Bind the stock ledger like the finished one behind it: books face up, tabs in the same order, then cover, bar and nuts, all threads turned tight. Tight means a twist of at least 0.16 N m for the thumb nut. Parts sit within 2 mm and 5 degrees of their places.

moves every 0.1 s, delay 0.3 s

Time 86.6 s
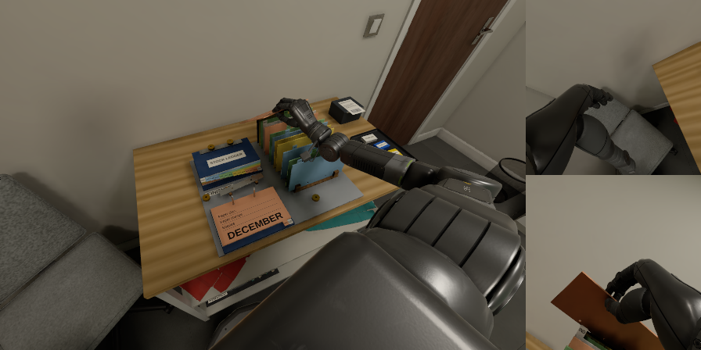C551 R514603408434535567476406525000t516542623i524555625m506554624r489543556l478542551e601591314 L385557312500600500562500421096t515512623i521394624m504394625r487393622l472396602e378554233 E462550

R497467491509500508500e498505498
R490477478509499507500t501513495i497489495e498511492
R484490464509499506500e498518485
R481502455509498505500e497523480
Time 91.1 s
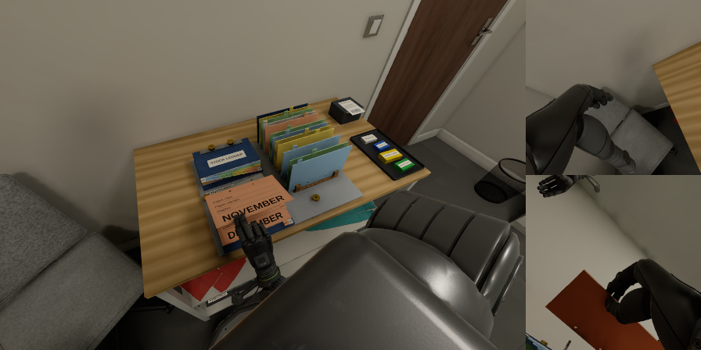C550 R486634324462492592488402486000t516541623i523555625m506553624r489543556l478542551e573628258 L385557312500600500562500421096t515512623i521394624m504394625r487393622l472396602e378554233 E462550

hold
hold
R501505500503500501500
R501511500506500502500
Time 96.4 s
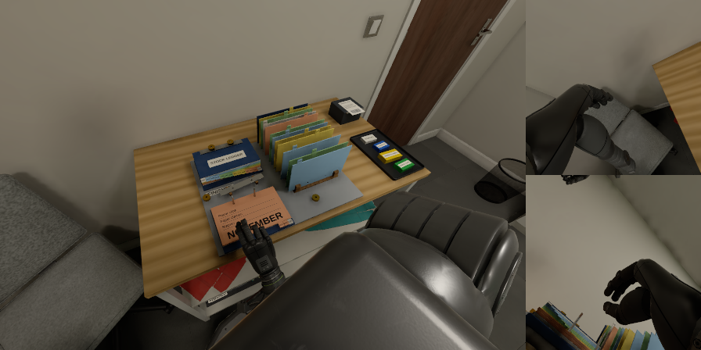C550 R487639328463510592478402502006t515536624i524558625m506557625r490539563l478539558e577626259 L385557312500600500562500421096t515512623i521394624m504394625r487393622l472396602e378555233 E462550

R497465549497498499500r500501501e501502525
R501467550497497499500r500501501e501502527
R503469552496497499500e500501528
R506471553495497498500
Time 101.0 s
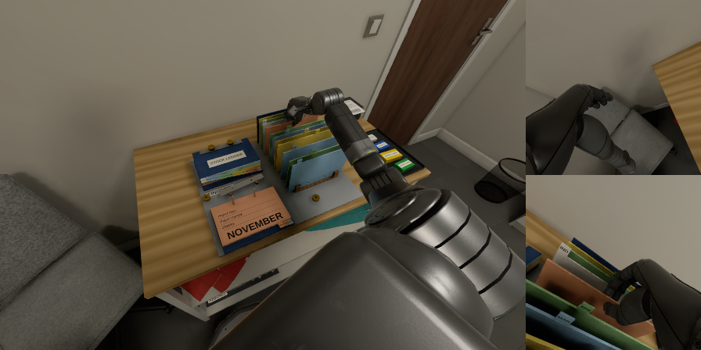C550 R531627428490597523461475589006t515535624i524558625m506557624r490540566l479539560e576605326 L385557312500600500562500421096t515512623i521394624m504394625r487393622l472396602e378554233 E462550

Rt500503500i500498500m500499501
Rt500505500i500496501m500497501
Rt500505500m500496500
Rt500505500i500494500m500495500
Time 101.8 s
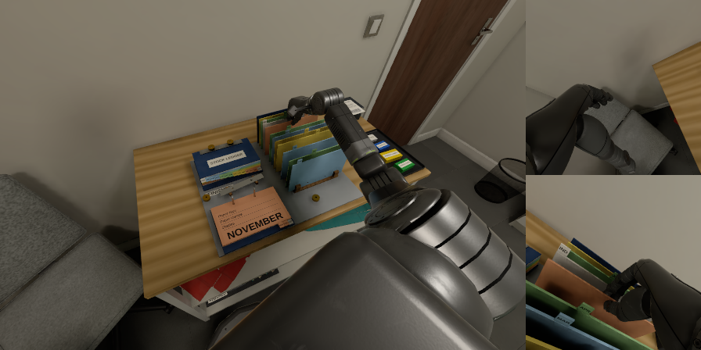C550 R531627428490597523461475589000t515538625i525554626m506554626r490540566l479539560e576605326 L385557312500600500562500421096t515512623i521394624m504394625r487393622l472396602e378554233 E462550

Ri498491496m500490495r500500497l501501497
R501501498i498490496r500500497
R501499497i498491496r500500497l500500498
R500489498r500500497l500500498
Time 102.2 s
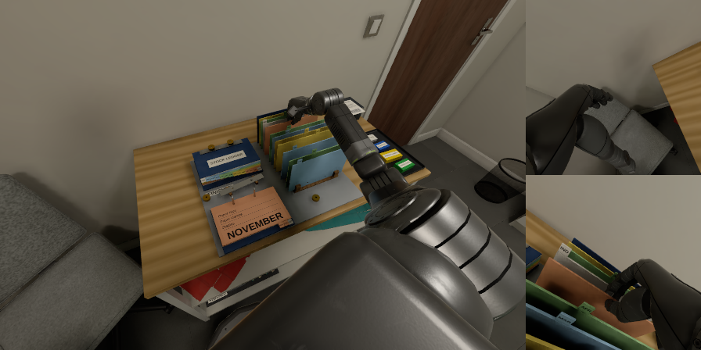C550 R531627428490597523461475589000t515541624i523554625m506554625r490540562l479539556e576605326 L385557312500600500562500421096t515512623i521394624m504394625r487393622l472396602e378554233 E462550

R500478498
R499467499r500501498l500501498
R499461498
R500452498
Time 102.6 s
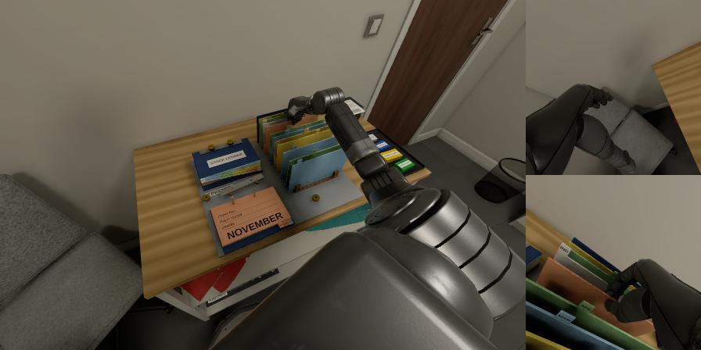C551 R531626427490597522461476589000t515541624i523553625m508553625r490540559l479540553e576605326 L385557312500600500562500421096t515512623i521394624m504394625r487393622l472396602e378554233 E462550

R500446498r499501499l500501499
R500440499
R500440499
R500444500502499501500i499492497r500501499
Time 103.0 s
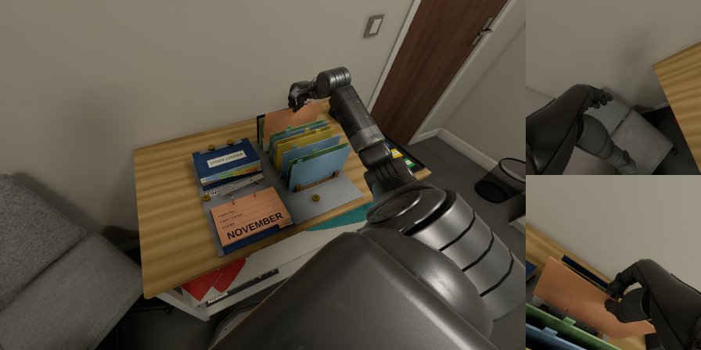C551 R531610427490597522461476589000t515540624i523553625m508553625r491541557l479541552e577600329 L385557312500600500562500421096t515512623i521394624m504394625r487393622l472396602e378554233 E462550

R499452501505498502500e494485512
R497468504510496504500
R495484507515495506500
R494493507518495508500
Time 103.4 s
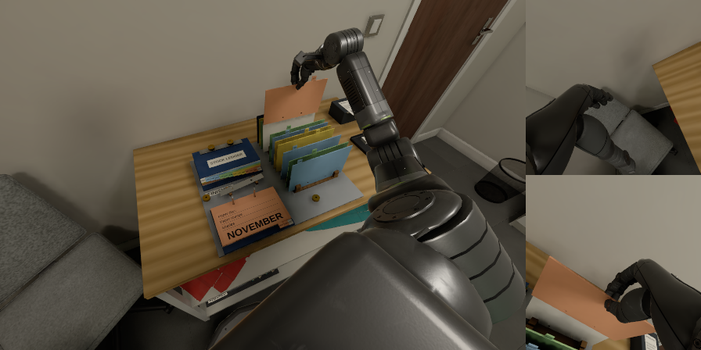C551 R531588427489597524461474588000t515540624i524553625m508553625r490542556l478542551e577590336 L385557312500600500562500421096t515512623i521394624m504394625r487393622l472396602e378554232 E462550

R493495506519495509500
R491495503519496509500
R489496500518496509500
R488496496518497510500
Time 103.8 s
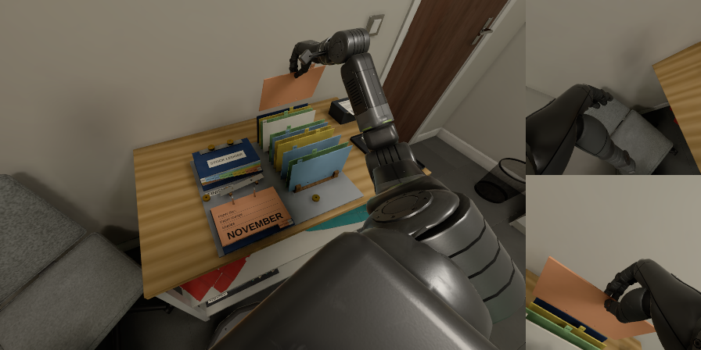C551 R529582431480589541458454578000t516540624i524553625m508553625r490542556l478542551e576593335 L385557312500600500562500421096t515512623i521394624m504394625r487393622l472396602e378554232 E462550

R487497494518498510500
R486498490518499510500
R484499485519499510500
R482501480518499511500
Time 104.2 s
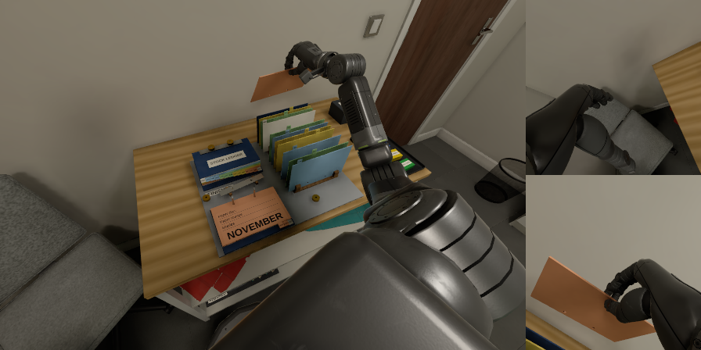C551 R524580432466573560462431562000t516540624i524553625m508553625r490542556l478542551e575602329 L385557312500600500562500421096t515512623i521394624m504394625r487393622l472396602e378554232 E462550

R480502474518500511500
R477504468518501511500
R475507461518502511500
R473511454517502510500
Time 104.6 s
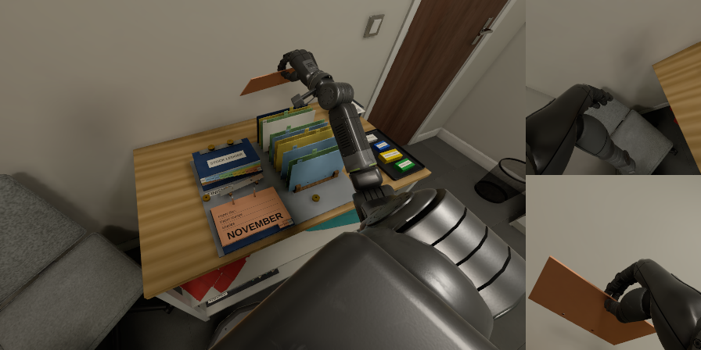C551 R517579427457550575473414543000t516541624i524554625m508553625r490542556l478542551e571613320 L385557312500600500562500421096t515512623i521394624m504394625r487393622l472396602e378554232 E462550

R474513448516502509500
R475514446514502508500
R477516445512502507500
R479519445510502506500t502518493i498492497m498490495r500501500
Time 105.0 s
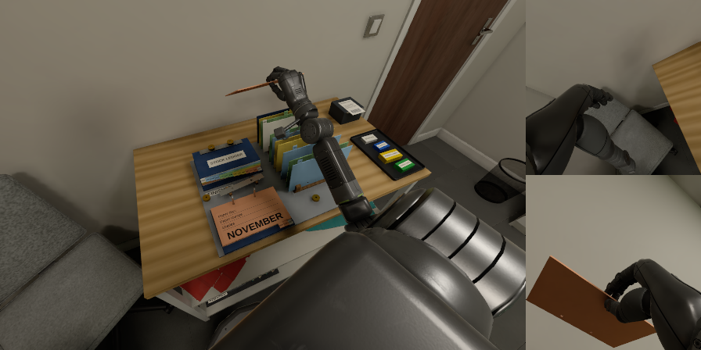C551 R507583409454523586488403519000t516541624i524554625m508553625r490542556l478542551e566626301 L385557312500600500562500421096t515512623i521394624m504394625r487393622l472396602e378554233 E462550

R481521445509501505500e507506462
R483523446508501504500e509503465
R485525446507501503500e509501466
R487527447506501503500
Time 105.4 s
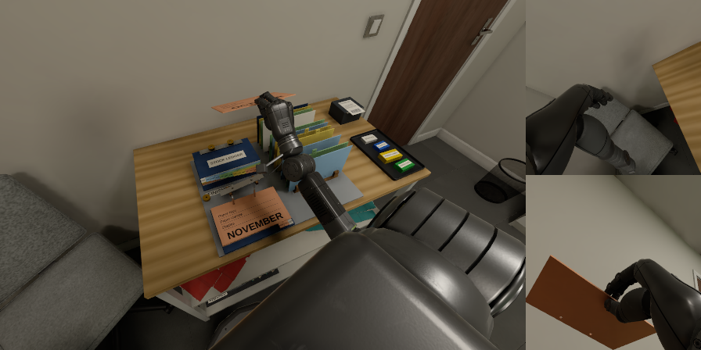C550 R499589391456508589496400507000t516541624i524554625m507553625r490543556l478542551e565630288 L385557312500600500562500421096t515512623i521394624m504394625r487393622l472396602e378554233 E462550

R489529447505501503500
R491531448504500502500
R494534449504500501500
R497536451504500501500e514493481
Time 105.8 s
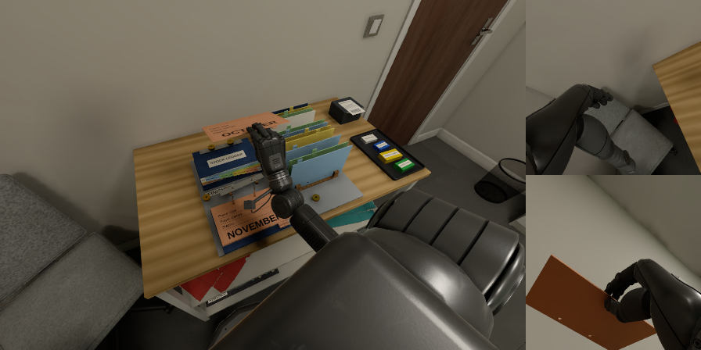C550 R494600368458497591502400497000t516541624i525554625m507553625r490543556l478542551e568631270 L385557312500600500562500421096t515512623i521394624m504394625r487393622l472396602e378554233 E462550

R499538453503500501500e515493488
R503540456502500501500
R505542458
R507541462502499500500e507496494
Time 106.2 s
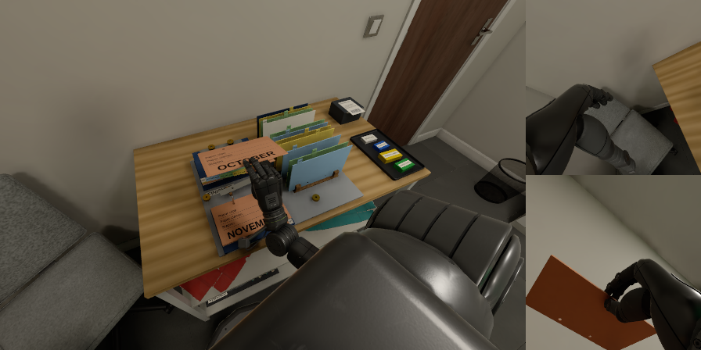C550 R493611350459492591503400493000t516541624i525554625m507553625r490543556l478542551e571629262 L385557312500600500562500421096t515512623i521394624m504394625r487393622l472396602e378554233 E462550

R508538467502499500500e507497503
R509532476e504499504
R507524484
R504513493t502518493m498489494
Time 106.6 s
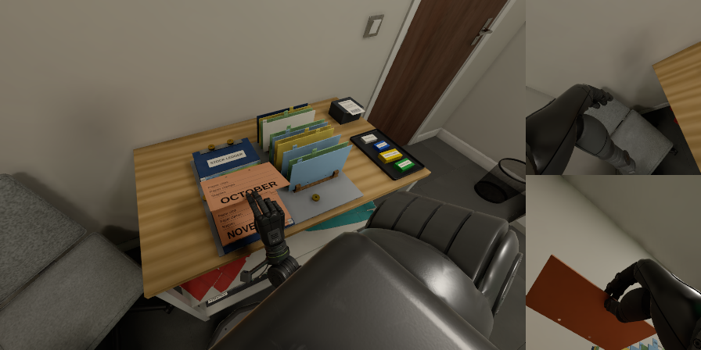C550 R495627334460489591505401490000t516541624i525554625m507554625r490543556l478542551e574627257 L385557312500600500562500421096t515512623i521394624m504394625r487393622l472396602e378554234 E462550

R501505497
hold
hold
hold
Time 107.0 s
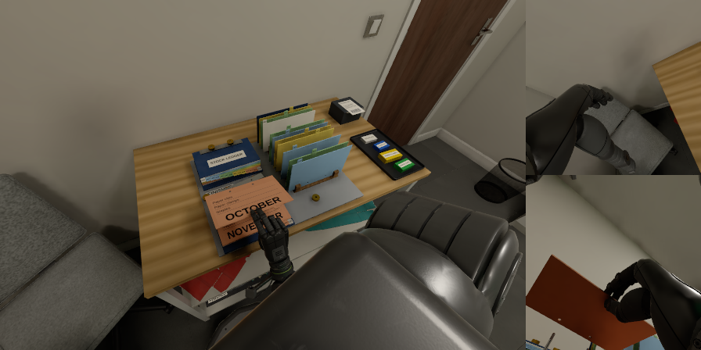C550 R497635328460489591505401490000t516541624i525554625m507553625r490543556l478542551e575626257 L385557312500600500562500421096t515512623i521394624m504394625r487393622l472396602e378554233 E462550

R500500501501500500500
hold
R500504501503501500500
R501509500505501500500
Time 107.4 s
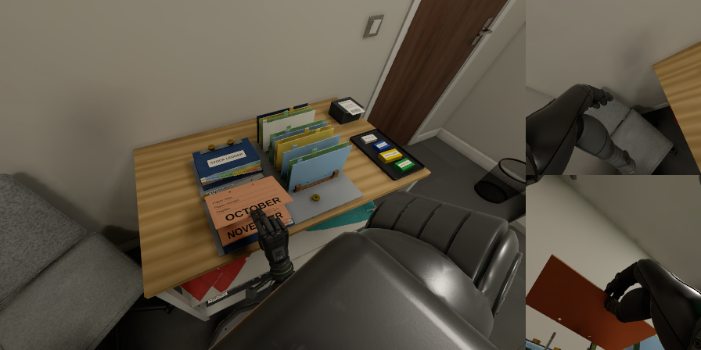C550 R497635328459489591505401490000t516541624i525554625m507553625r490543556l478542551e575627257 L385557312500600500562500421096t515512623i521394624m504394625r487393622l472396602e378554233 E462550

R501514501507501500500
R501515501507500500500
R501514501507500500500
R501512500506500500500
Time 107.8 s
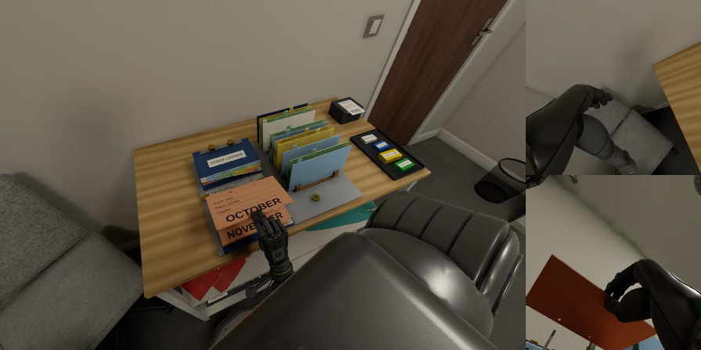C550 R497637329460484590504401485000t516541624i525554625m507553625r490543556l478542551e574627258 L385557312500600500562500421096t515512623i521394624m504394625r487393622l472396602e378554233 E462550

R501510501
R501508501502500500500
R501507500
R500506499
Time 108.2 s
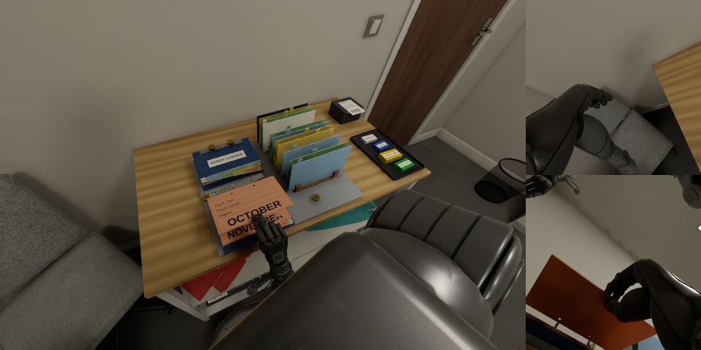C550 R498643328460476589504403476000t516541624i525554625m507553625r490543556l478542551e569630262 L385557312500600500562500421096t515512623i521394624m504394625r487393622l472396602e378554233 E462550

R499505499
R499504499
R501504500
R502504501
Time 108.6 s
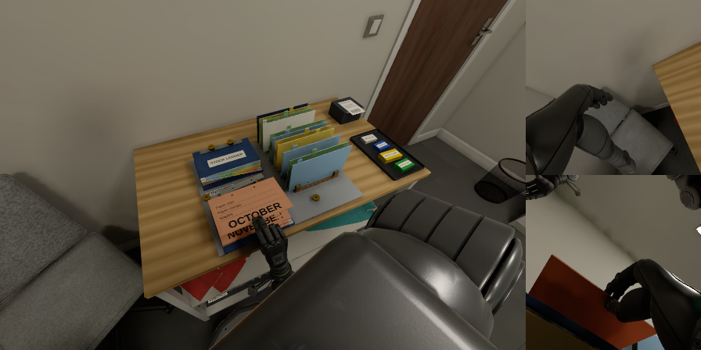C550 R498645328460475588504403475000t516541624i525554625m507553625r490543556l478542551e567631264 L385557312500600500562500421096t515512623i521394624m504394625r487393622l472396602e378554233 E462550

R501504501
R500504501499501500500
R499506500498500499500
R500507501496500499500
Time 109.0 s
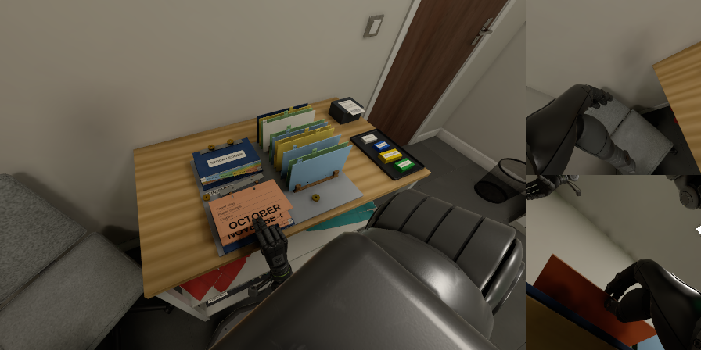C550 R498647328460475588504403475000t516541624i525554625m507553625r490543556l478542551e566631264 L385557312500600500562500421096t515512623i521394624m504394625r487393622l472396602e378554233 E462550

R500507501494500498500
R500506501493500497500
R499505502493500496500e509497498
R499504502492500496500e512496499
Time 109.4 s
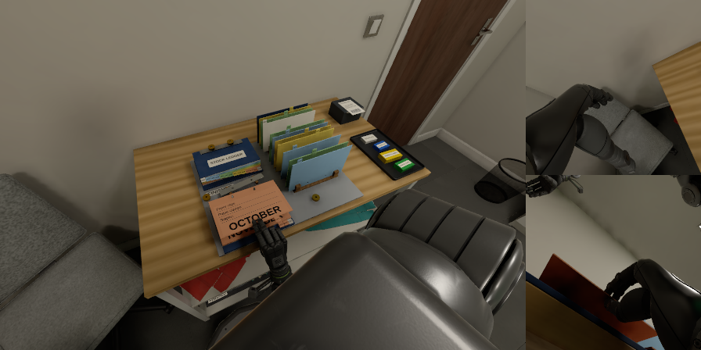C550 R498650329460480590503402480000t516541624i525554625m507553625r490543556l478542551e565631264 L385557312500600500562500421096t515512623i521394624m504394625r487393622l472396602e378554233 E462550

R500503501490500496500
R500503501488500495500
R500502501488500494500
R500502500489500495500t502519492i498494498m499491496
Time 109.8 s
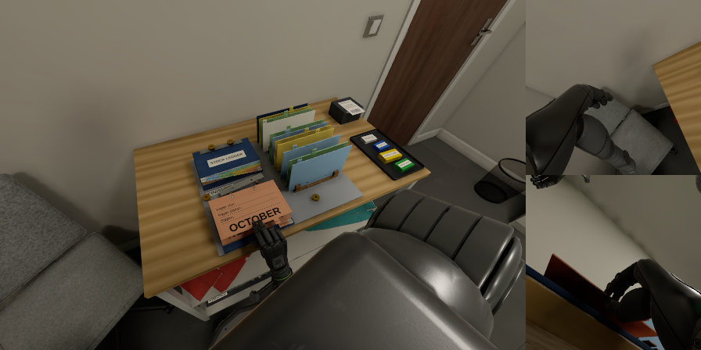C550 R498653329460493591498400491000t516540624i524554625m507552624r490543556l478542551e569630262 L385557312500600500562500421096t515512623i521394624m504394625r487393622l472396602e378554234 E462550

R500501500493500497500
hold
hold
hold
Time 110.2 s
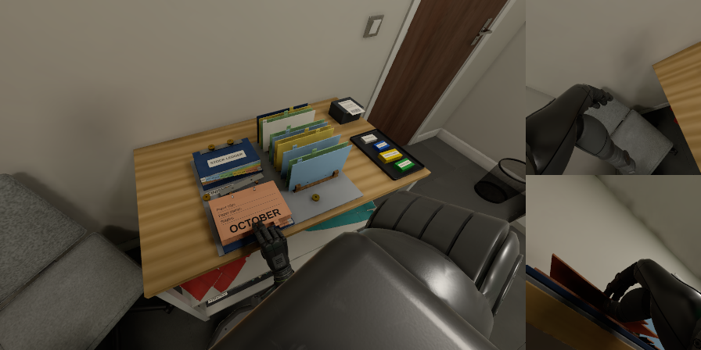C550 R498654329460508591491401505000t516540624i524554626m507552624r490543556l478542551e574627258 L385557312500600500562500421096t515512623i521394624m504394625r487393622l472396602e378554234 E462550

Rt501518493m499491495
Rt501509497i499497499m499496498
R500498500t500499500i500501500m499500500
Rm500501500
Rt500499500i500502500m501502500
R501499499t500499500i500502500m501502500
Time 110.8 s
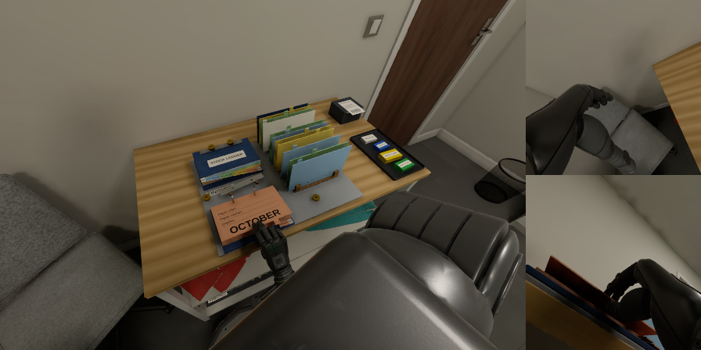C550 R498654329460508591491401505000t516539624i524554626m506553625r490543556l478542551e574627257 L385557312500600500562500421096t515512623i521394624m504394625r487393622l472396602e378554233 E462550

R502498497t500498500i500503500m500503500
R504498493
R505499490t500499499
R505499488
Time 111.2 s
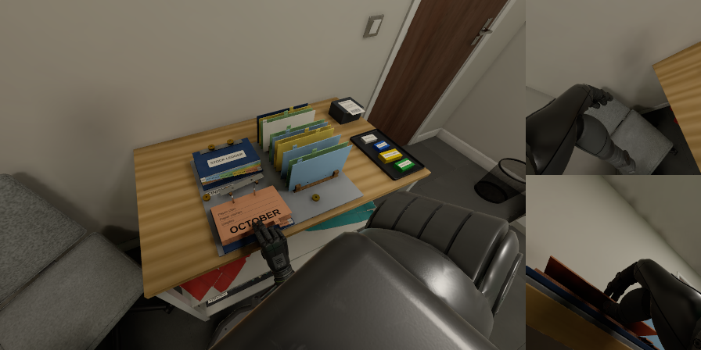C550 R498654328460509591491401505004t516537625i524556625m507555625r490543556l478542551e575627257 L385557312500600500562500421096t515512623i521394624m504394625r487393622l472396602e378554233 E462550

R505496488t501500499
R505490489
R504482493t500501500m500501500r500500503l500500503
R498476506t499500501r500499504l500499503
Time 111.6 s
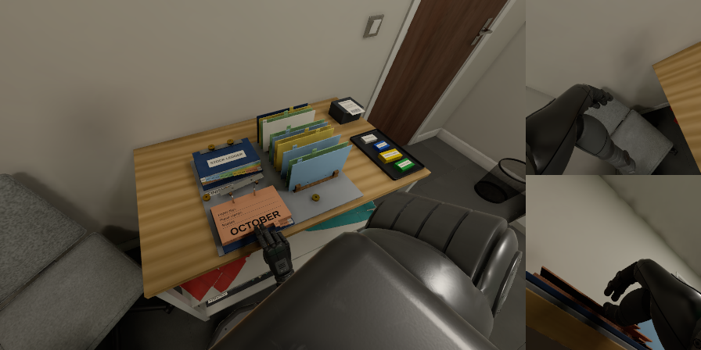C550 R500653324460509591491401505007t516535624i524558626m507557625r490543556l478542551e577625254 L385557312500600500562500421096t515512623i521394624m504394625r487393622l472396602e378554233 E462550

R493471519499500500500r500496505l501498506
R489465532r500498505
R488460538498499500500r500500504l500500503e506500515
R489458542r500501503l500500502
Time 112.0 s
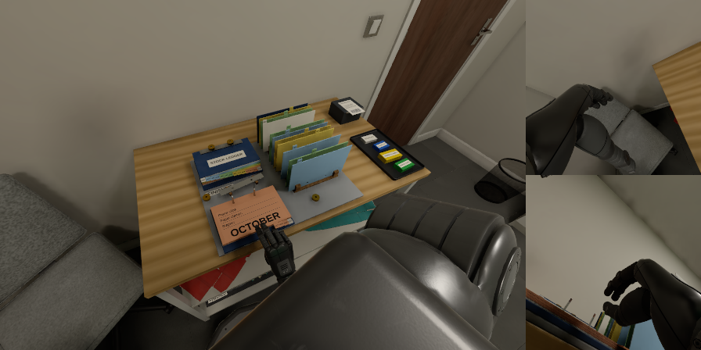C550 R500645325460509591491401506008t515535624i524558626m507558625r490541560l478540555e580623253 L385557312500600500562500421096t515512623i521394624m504394625r487393622l472396602e378554234 E462550

R491458544498498499500r500500502
R494459546498499499500
R497460547497499499500r500500501l500499501
R501463549497498499500r500500501
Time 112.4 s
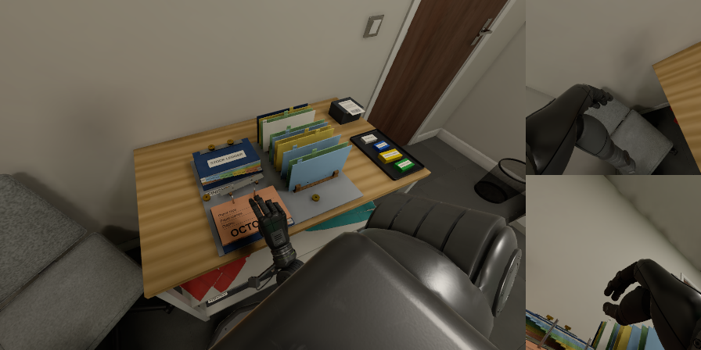C550 R495629341459511590491401508008t515535625i524558626m507558625r490541565l479540559e582624259 L385557312500600500562500421096t515512623i521394624m504394625r487393622l472396602e378554233 E462550

R504464552497498499500
R509468553496498499500
R513470554495498499500
R517475554494497498500
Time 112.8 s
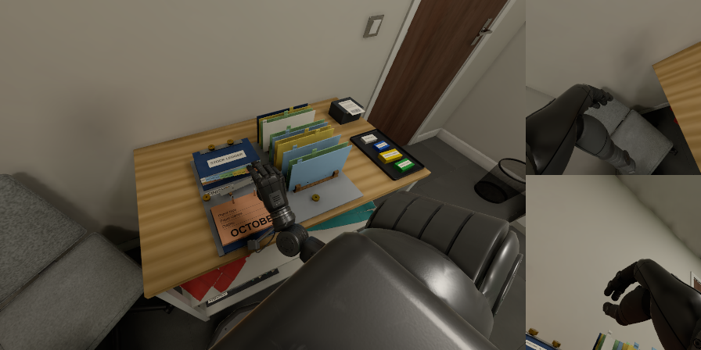C550 R495616358457515589489401511008t515535625i524558626m507558625r490540566l478539560e581625264 L385557312500600500562500421096t515512623i521394624m504394625r487393622l472396602e378554233 E462550

R522478555493497498500
R527483554491497497500
R531487553490497496500
R536492551488497495500
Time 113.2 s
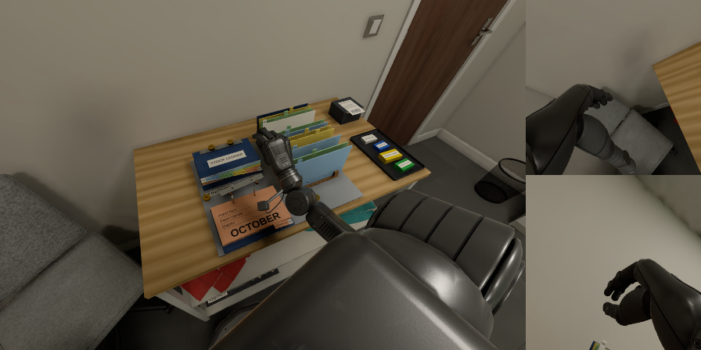C550 R500606378454522586486403518008t515535625i524558626m507558625r490540566l478539560e579626276 L385557312500600500562500421096t515512623i521394624m504394625r487393622l472396602e378554233 E462550

R540496548485496493500e507490530
R540501540483496492500e502492524
R539505532482497491500e504491522
R534509522482499490500e507489518
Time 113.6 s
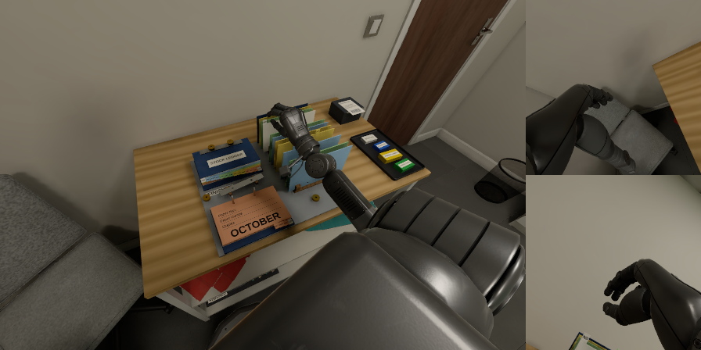C550 R512602399451537579479407531008t515535625i524558626m507558625r490540566l478539560e582623289 L385557312500600500562500421096t515512623i521394624m504394625r487393622l472396602e378554233 E462550

R530511514482500489500e510487516
R524511506482501488500
R519510500482502488500
R515510496482503488500
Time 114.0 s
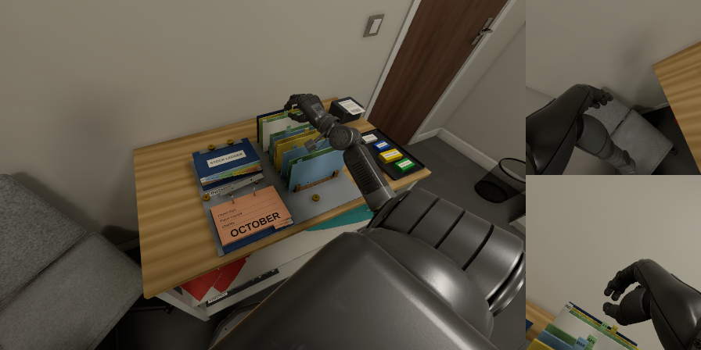C551 R528606410456563563465423553008t515535625i524558626m507558625r490540566l478539560e585617299 L385557312500600500562500421096t515512623i521394624m504394625r487393622l472396602e378554233 E462550

R511509492483505489500
R508509489483506489500
R505509487483507489500
R503507486484506490500
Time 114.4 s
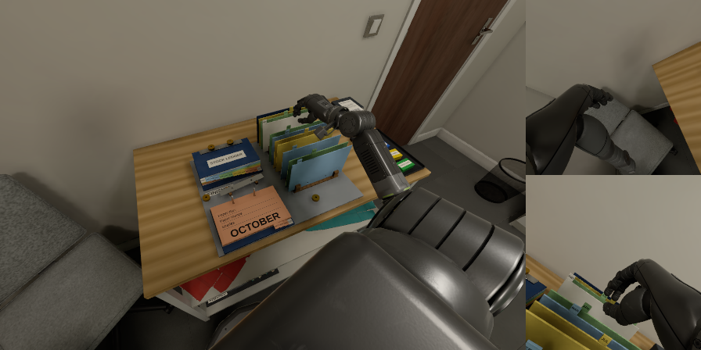C551 R534611410467581549458441569008t515535625i524558626m507558625r490540566l478539560e588614303 L385557312500600500562500421096t515512623i521394624m504394625r487393622l472396602e378554233 E462550

R501506487486507491500
R499504488489506493500
R499503490491505495500
hold
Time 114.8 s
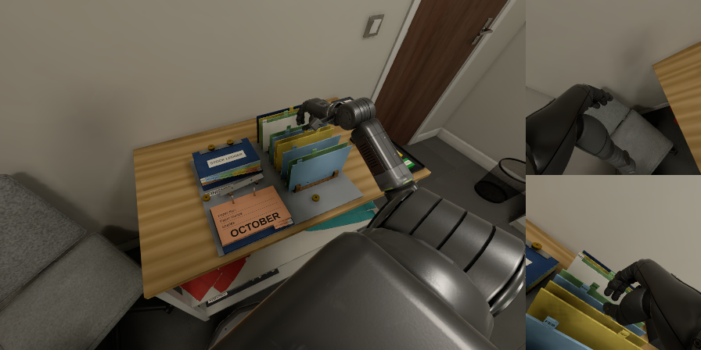C551 R537615404485594529459467585008t515535625i524558626m507558625r490540566l478539560e590609307 L385557312500600500562500421096t515512623i521394624m504394625r487393622l472396602e378554233 E462550

R500499497498501499500
hold
hold
hold
